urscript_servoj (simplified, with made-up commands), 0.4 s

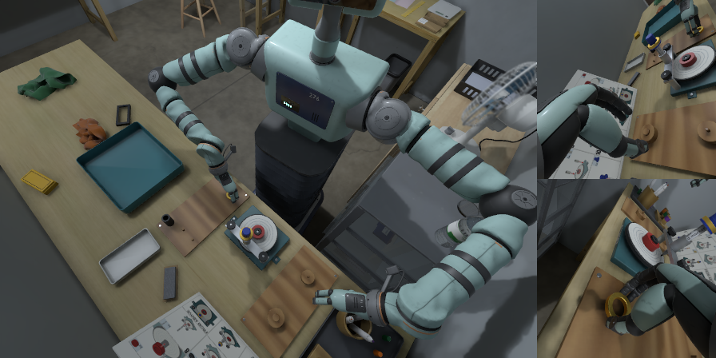R joints 52 58 -74 125 58 -50 34, 355 -88 26, 0 1 -100, 43 90 1, 34, tips 13 16 105, 17 62 105, 3 62 105. L joints 57 92 -59 97 151 -54 -47, 486 345 196, 8 -15 -99, -50 85 -17, 41, tips 12 -12 105, 17 -66 105, 3 -66 105. Torso joints 260. Base. Camera 609 209 850, -41 -24 -88, -58 81 5
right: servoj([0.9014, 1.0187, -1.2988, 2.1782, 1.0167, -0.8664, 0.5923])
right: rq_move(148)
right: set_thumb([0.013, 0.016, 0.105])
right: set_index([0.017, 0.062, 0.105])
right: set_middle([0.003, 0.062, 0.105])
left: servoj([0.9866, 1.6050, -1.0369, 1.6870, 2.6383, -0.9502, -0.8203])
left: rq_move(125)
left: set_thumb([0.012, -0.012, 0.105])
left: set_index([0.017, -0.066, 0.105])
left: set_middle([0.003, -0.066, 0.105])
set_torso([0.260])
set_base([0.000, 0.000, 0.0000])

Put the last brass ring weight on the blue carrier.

right: servoj([0.9178, 1.0266, -1.3005, 2.1853, 1.0402, -0.8674, 0.5829])
right: rq_move(194)
right: set_thumb([0.014, 0.026, 0.103])
right: set_index([0.017, 0.055, 0.104])
right: set_middle([0.003, 0.059, 0.105])
left: set_index([0.018, -0.067, 0.105])
set_base([0.000, 0.000, 0.0001])
